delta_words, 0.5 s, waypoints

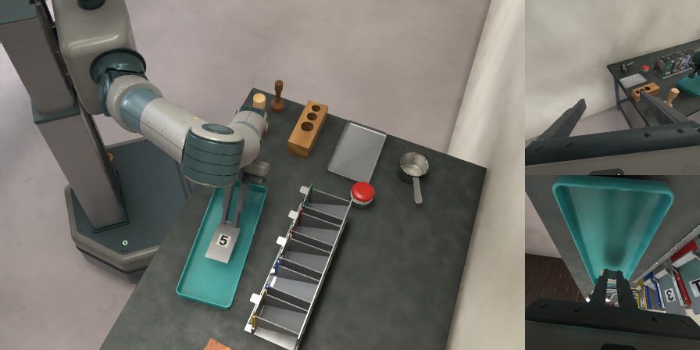R -52 1175 598, -19 71 -67, 94 -6 -32, 19. L 98 928 1271, 65 50 -57, -65 -3 -76, 128. Camera 2051, 2 85 53, 100 -3 0

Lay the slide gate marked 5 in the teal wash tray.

R left 4 down 11 away 3 tipaway 1 ccw 2 tipleft 3 close 19 L right 0 tipaway 0
